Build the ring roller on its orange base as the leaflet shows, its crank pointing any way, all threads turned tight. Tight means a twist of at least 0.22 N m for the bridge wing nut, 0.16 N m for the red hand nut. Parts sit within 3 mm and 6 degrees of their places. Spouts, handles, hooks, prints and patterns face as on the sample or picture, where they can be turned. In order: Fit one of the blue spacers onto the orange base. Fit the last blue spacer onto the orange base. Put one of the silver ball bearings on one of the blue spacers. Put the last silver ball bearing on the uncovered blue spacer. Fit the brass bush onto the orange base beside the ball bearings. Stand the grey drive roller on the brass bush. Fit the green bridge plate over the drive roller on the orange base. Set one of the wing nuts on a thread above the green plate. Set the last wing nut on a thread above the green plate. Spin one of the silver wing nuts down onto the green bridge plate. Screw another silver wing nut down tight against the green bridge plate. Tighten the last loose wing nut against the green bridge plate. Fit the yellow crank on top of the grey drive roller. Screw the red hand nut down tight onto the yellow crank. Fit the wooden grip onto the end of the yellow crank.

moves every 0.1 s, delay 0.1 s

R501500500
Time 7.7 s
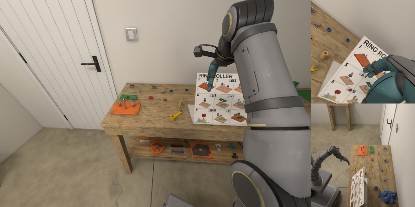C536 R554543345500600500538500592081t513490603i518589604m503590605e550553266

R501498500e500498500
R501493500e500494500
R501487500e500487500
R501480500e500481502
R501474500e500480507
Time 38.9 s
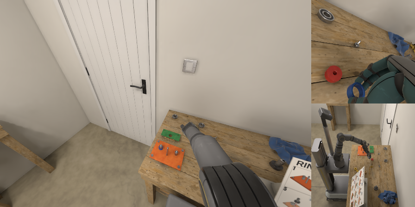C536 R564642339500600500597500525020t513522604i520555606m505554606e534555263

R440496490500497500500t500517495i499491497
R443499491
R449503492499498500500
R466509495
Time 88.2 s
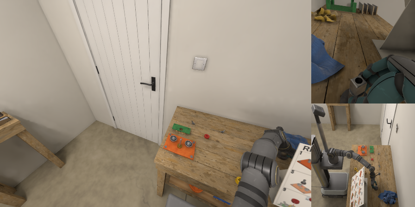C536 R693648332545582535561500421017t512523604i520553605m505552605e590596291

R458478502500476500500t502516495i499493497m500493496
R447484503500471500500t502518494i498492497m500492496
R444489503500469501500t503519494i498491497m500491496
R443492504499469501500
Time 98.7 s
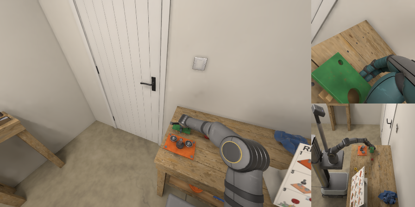C536 R551654383500600500538500592060t513502605i520574605m506575605e564571290

R501500500t500504500i500495500m500495500
Rt500504500i501500500m500495500
Ri500498500m500498500
Rt501512500i500494500m500495499
Rt501520498i499490499m499492498
Rt501521498i499490499m499491498
Rt501522497i499488499m499489498
Rm500489498
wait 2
R500489497
R498478493
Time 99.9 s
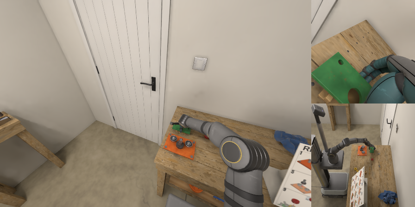C536 R551655383500600500538500592052t513506604i520570605m506570605e564571290

R495466483500500500500e502480479
R493460472
R491459463
R489461458
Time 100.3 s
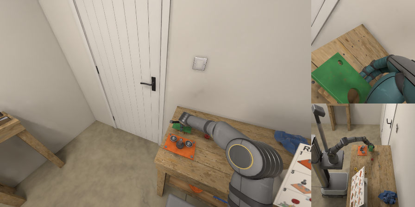C536 R549645377500600500538500592052t513506604i520570605m506570605e564565284

R488466455
R488472454
R488485455
R489497458
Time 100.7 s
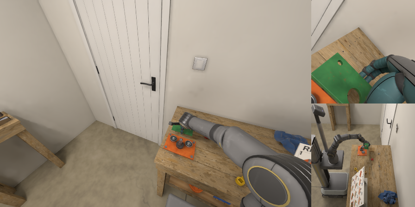C536 R545633362500600501538499592052t513506604i520570605m506570605e559554267

R492507470
R496510483
R499507494
hold
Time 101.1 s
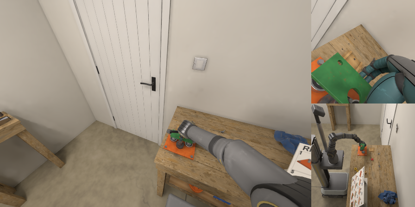C536 R542634350500600501538499592052t513506604i520570605m506570605e553551257

hold
R501499500
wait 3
R501499500
R502500500
hold
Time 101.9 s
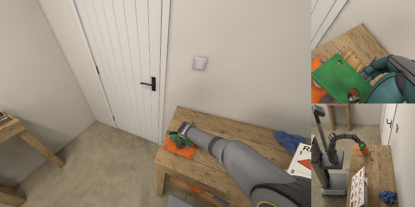C536 R542635349500600500538500592052t513506604i520570605m506570605e553551257

hold
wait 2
R501500500500500501500
R501501500501500502500
R502503500
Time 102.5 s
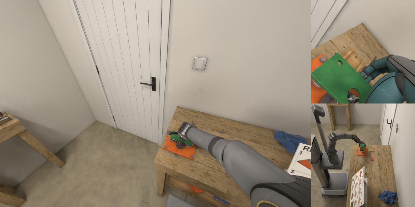C536 R542635349500600500538500592052t513506604i520570605m506570605e553551257

R501504500
R501506500
R501506500
R501506500
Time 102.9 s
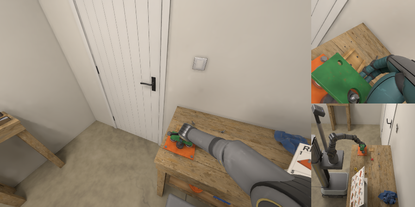C536 R542637349498600501538500592052t513506604i520570605m506570605e553551258

R500505500
R500505500
R501505500
R501506500
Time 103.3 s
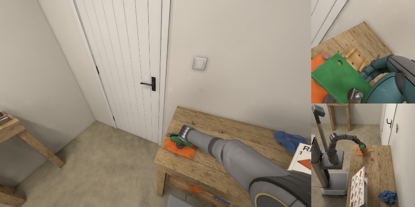C536 R542639349498600501538500592052t513506604i520570605m506570605e554551259

R501506500
R501505499
R501505499
R500505500
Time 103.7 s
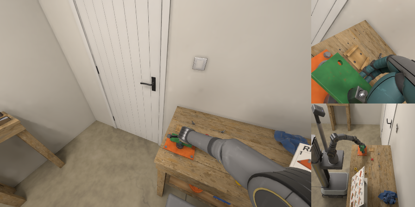C536 R542642349498600501538500592052t513506604i520570605m506570605e555552261

R500506500
R501505500
R501505500
R501505500
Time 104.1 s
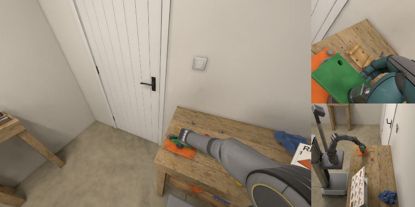C536 R542644349498600501538500592052t513506604i520570605m506570605e555552262

R501506500
R501506500
R501506500t500516499i499491500m500492499
R501504500t500505500i500497500m500497500
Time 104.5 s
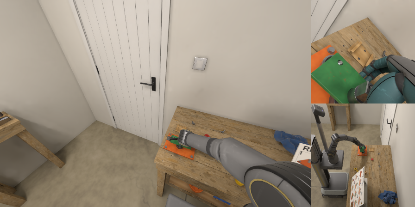C536 R542647349498600501538500592052t513506604i520570605m506570605e556553264

Rt500499500i500501500m500501500
Rt500499500i500501500m500501500
Rt500499500i500502500m500502500
Rt500498500i500502500m500502500
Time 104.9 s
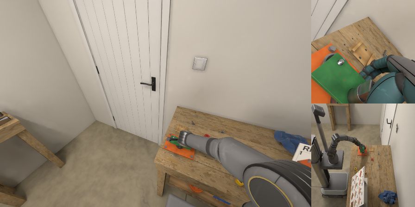C536 R542648349498600501538500592055t512504604i520572605m506572605e556553265

Rt500495500i500506500m500506500
Rt500494500i500506500m500506500
hold
Rt501500500
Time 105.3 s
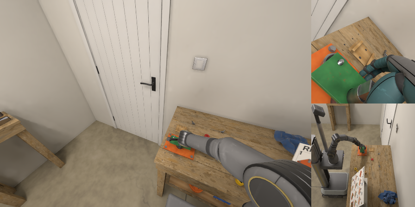C536 R542648349498600501538500592065t512500604i520577606m506577605e556553265

Rt500502500
Rt500502500
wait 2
R501486500
R504472501500499500500t500503500i500498500m500497500
R514459504500497500500t500508500i500492500m500492500
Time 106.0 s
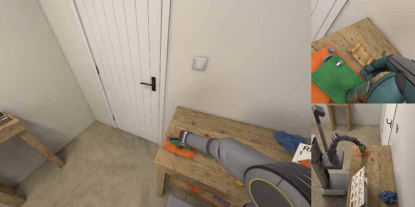C536 R542645349498600501538500592066t513500604i520579605m506579605e556553264

R525457508500495500500t500512500i500489500m500488500
R540470513500492500500t500512500i500489500m500488500
R551488517500490500500t500511500i500489500m500489500
R559504519500489500500t500503500i500495500m500495500e533508513
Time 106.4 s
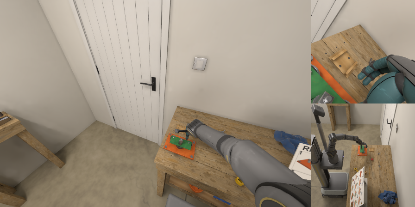C536 R553632353498600501531500595041t513512605i520567606m506566606e554550257

R561510519500488500500t500503500i500496500m500497500
R561512519500488499500t500499500
R560512519500488499500t500505499i500496499m500496499
R560512519500488499500t500502500i500499500m500499500
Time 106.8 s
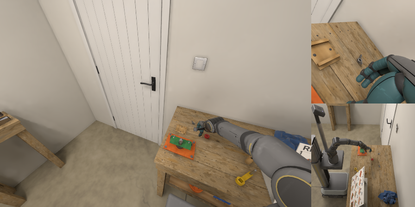C536 R574636360498600500517500599033t513515605i520561606m506561605e568554262

R560512519500488499500t500504500i500498500m500498500
R560512519500488499500t499500500i500501500m500501500
R560512519500488499500
R560512519501488499500t500499500
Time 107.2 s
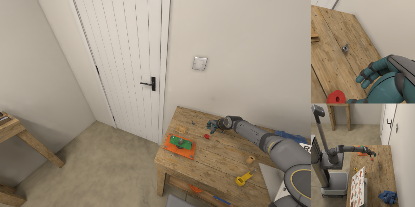C536 R596640367499600499502501600029t513519604i520560605m506560605e588566267

R559512518501488499500
R556511517501489499500
R552510516500490499500
R541508513500492499500
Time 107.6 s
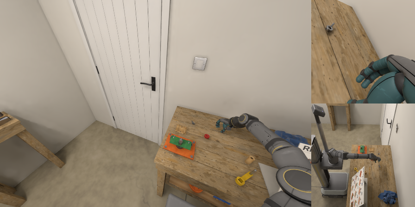C536 R617644374500600500487500599030t513518604i520561605m506560605e600584273

R529506509500495499500
R516503504
R507500502
hold
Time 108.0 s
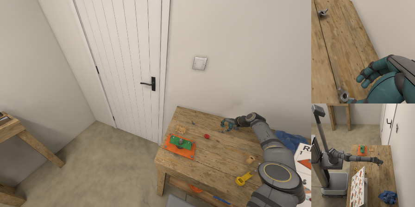C536 R627647377500600499481501598030t513518604i520561605m506560605e600597282

hold
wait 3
R499499500
hold
hold
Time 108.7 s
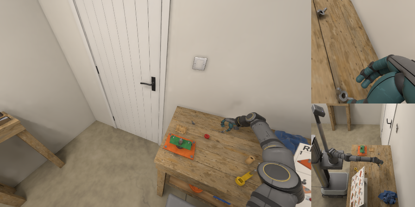C536 R627647377500600500481500598030t513518604i520561605m506560605e600597282

hold
R500509500500499501500
R500518500
R500523501500498500500
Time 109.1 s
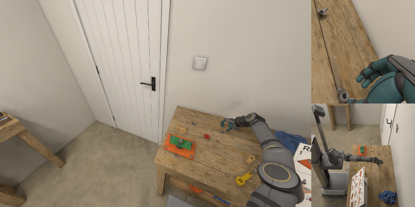C536 R627648377500600500480500598030t513518604i520561605m506560605e600597282

R499521501t500503500i500498500m500497500
R499516500t500505500i500496500m500495500
R500511500i500496500
Rt500504500i500496500m500495500
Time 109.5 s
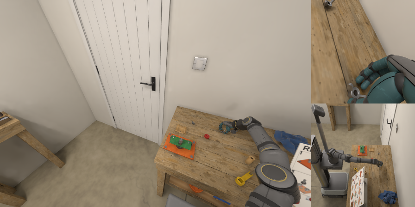C536 R627656378500600500479500598024t513521604i520558605m506557605e601601283

Rt500504500i500496500m500495500
Rt500504500i500496500m500495500
Rt500504500i500495500m500495500
Rt500505500i500495500m500495500
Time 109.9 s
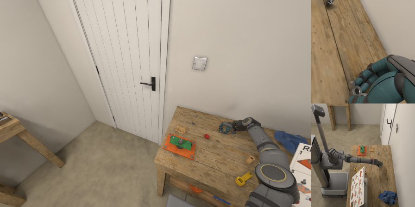C536 R627656378500600500479500598015t513524605i520553605m506551605e601601283

R500501500t499500500i500495500m499500500
Rt500502500i500498500m500499500
Rt500506498i499499499m500497498
Rt501511497i499497499m500494498
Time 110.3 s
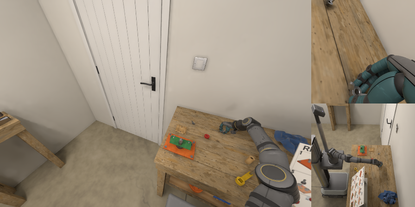C536 R627656378500600500479500598013t513525605i520550606m506550606e601601283

Rt501513496i499496498m499494497
hold
Ri499495498
hold
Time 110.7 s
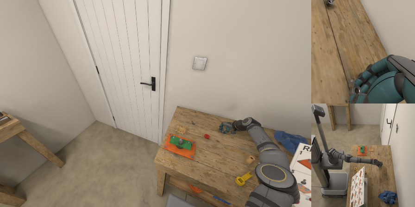C536 R627656378500600500479500598010t513527604i520551605m505548605e601601283

R499499500i499494498m500496499
R495490499500498500500
R487480497500496500500t501509498i499495499
R470477494501490500500t501507498m500498499e505480485
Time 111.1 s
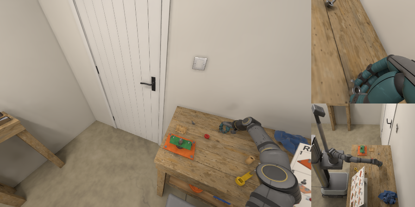C536 R626655377500600500478501598010t513527604i520551605m505548605e601601282

R454482491500484501500e505480481
R443488488500480501500t501508498i499494498e505481482
R440490488500479500500t501509498m500497499e502483486
R439491488500479500500t501510497i499493497m500496498
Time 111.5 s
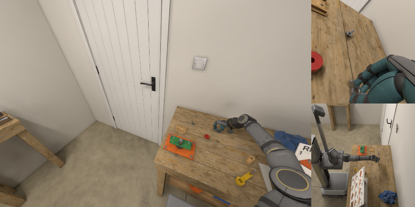C536 R609649374500600500459500591010t513527604i520551605m505548605e603594277

R439492488500479500500t501511497
R438492487499479501500
R439492487499479501500m500497499
R440492488500478501500
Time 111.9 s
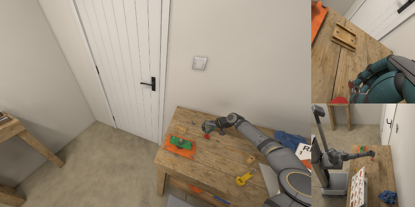C536 R586646369501600500437500577009t513527604i521550605m505548605e602588274

R440492488500478501500t501509497i498494498m500498499
R440493488500479501500t501507498i498495499
R439492488500479500500m500498499
R440492488500479500500e491500513
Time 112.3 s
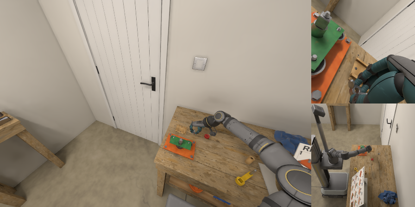C536 R564643364500600500418500557010t513527604i520551605m505548605e600585275

R440493488500479500500i499494498
R443494488499480501500
R447495489500482501500
R458497491500486501500
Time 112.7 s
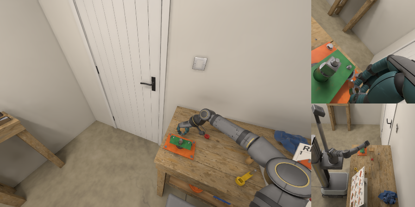C536 R542640360500600500406500534010t513527604i520551605m505548605e596585280

R471498494500490500500
R485499497500494500500
hold
hold
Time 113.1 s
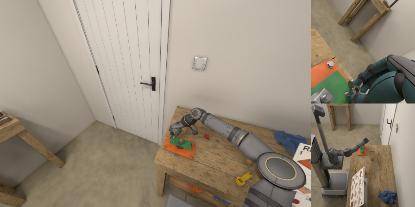C536 R532640358500600500402500522010t513527604i520551605m505548605e592585284

R501499500
hold
R501500500
R501504500
R500509501
R500510501
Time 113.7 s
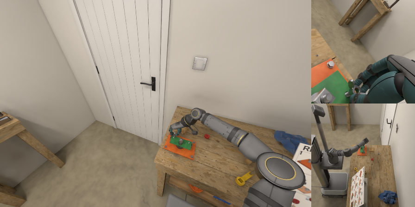C536 R532641358500600500402500522010t513527604i520551605m505548605e592585285

R500508500
R501505500
R501503500500503500500
R501501500500518500500
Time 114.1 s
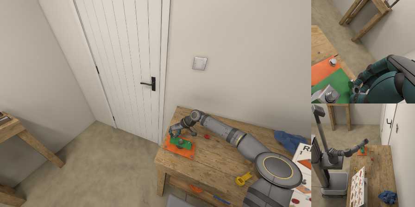C536 R532644358500600500402500522010t513527604i520551605m505548605e592587285

R501500500500535500500
R501500499500546500500
R501501499500549500500t501508498i499493498m500498500
R501502499500550500500t501509498
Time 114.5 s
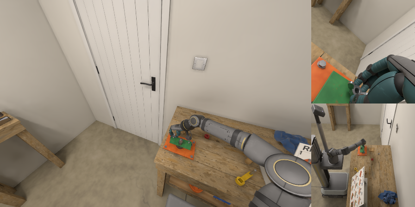C536 R532644358500600500421500561010t512527604i520550605m505548605e590577279

R501501499500547500500
R501498500501533500500t503511497i498494498m500496498
R501496500m500495498
Rt503509498m500495498
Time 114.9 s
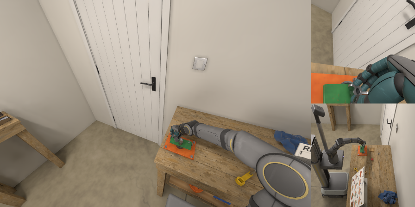C536 R532644358500600500461500592010t511527604i520550605m505550606e571559271

Rt503508498i499495498m500496498
R502498501500500500500t503509497
Rt503511497i499494498m500495498
hold
R501498500t503511497
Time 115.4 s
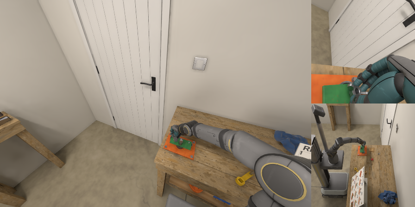C536 R532644358500600500462500592010t512527604i520550605m506549606e569558271

Ri498493498
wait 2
R501499500t502506499i499497499m500497499
R501500500t500501500i501500500m500501500
Rt500499500i500501500
R502498501t500499500i500502500m500502500
R504488502500502500500t500498500i500502500m500502500
R508479506500506500500t500501500i500499500m500499500
R518478515500516500500t500496500i500504500m500505500
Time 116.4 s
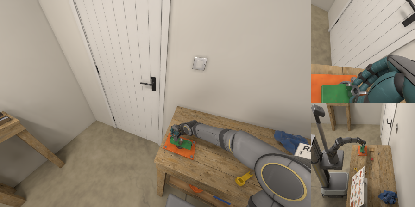C536 R533643358500600500462500593015t511524605i521552606m506551606e569558270

R529486525500525500500t501493499i499508499m500510499
R536496532500531500500e485503515
R539504534500533500500t501496500i500505500
R540509535500534500500m499501500
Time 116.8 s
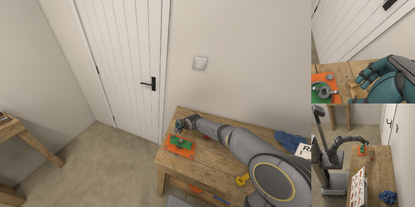C536 R541637366500600500488500599027t512519604i520558605m506559605e564557271

R541511535501534500500
R541511535501534500500
R541511535501535499500
R540511535500535499500
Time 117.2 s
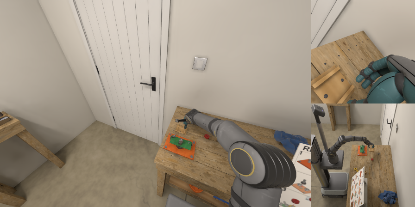C536 R556640379499600500531501595031t512517605i521561605m505561605e560562281

R540511534500534499500i499500500
R538511533500532499500
R535510530501529499500
R527509523501523500500
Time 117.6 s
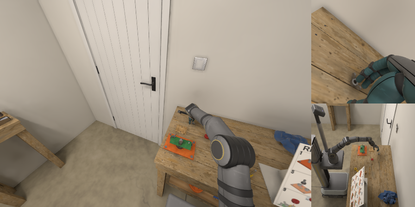C536 R570644392500600499568501574031t512517605i520561605m505560605e558575295

R520507516501517500500
R511504508500509500500
R505501503
hold
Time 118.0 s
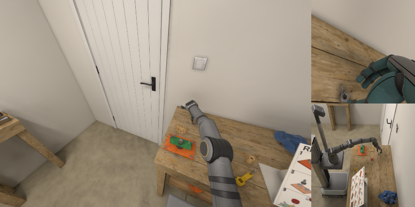C536 R578647398500600500583501555031t512517605i520561605m505560605e557591303

hold
hold
R501509499500501500500
R501518499
R501524499
